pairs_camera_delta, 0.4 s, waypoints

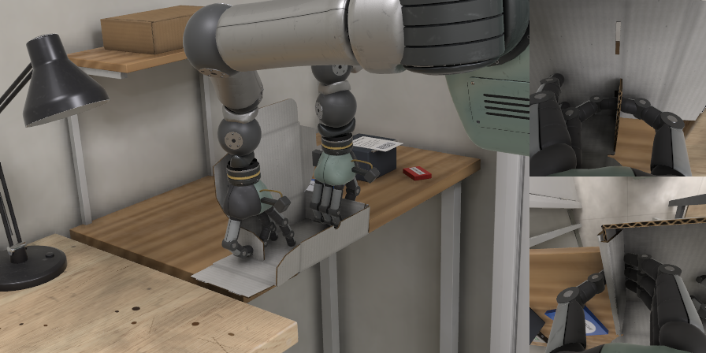R 149 80 1598, 7 90 43, -65 37 -67, 16, tips 0 -17 143, 23 17 145, 0 17 146, -23 18 146. L -22 143 1485, 9 93 36, -69 32 -65, 0, tips 0 10 127, 23 -81 143, 0 -6 130, -23 -81 143. Base. Camera 616, -6 -95 -32

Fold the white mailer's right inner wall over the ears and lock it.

R: position x=+17 y=+2 z=-8 rotation rx=-8.9 ry=-4.2 rz=+10.7 grip=-1 thumb thumb_x=+0 thumb_y=+0 thumb_z=+0 index index_x=+0 index_y=-1 index_z=+0 middle middle_x=+0 middle_y=-1 middle_z=-1 ring ring_x=+0 ring_y=+0 ring_z=+0 | L: position x=+1 y=+11 z=+0 rotation rx=-1.1 ry=-0.2 rz=+0.3 thumb thumb_x=+0 thumb_y=-15 thumb_z=-9 index index_x=+0 index_y=+3 index_z=+1 middle middle_x=+0 middle_y=+25 middle_z=-19 ring ring_x=+0 ring_y=+3 ring_z=+1 | base forward=+0 left=+0 turn_left=+0.0
